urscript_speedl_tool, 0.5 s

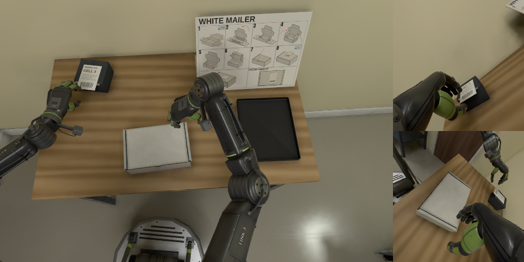R -27 790 330, 21 98 2, -98 21 -5, 60, tips 15 9 124, 21 84 125, 4 84 125, -12 85 122, -28 87 109. L -438 811 447, 5 83 56, -7 56 -82, 30, tips 15 -25 125, 21 -69 125, 4 -70 126, -13 -69 121, -27 -72 109. Base. Camera 938, 0 93 36, 100 0 0

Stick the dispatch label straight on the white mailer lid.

speedl(in_tool([0.002, -0.006, 0.001, 0.00, 0.00, 0.00]), a=5) # right
rq_move(96) # right
set_thumb([0.000, 0.000, 0.000]) # right
set_index([0.000, 0.000, 0.000]) # right
set_middle([0.000, 0.000, 0.000]) # right
set_ring([0.000, 0.000, 0.000]) # right
set_little([0.000, 0.000, 0.000]) # right
speedl(in_tool([0.006, -0.001, -0.003, 0.00, 0.00, 0.00]), a=5) # left
rq_move(176) # left
set_thumb([0.000, 0.000, 0.000]) # left
set_index([0.000, 0.000, 0.000]) # left
set_middle([0.000, 0.000, 0.000]) # left
set_ring([0.000, 0.000, 0.000]) # left
set_little([0.000, 0.000, 0.000]) # left
set_base([0.001, 0.036, -0.031])
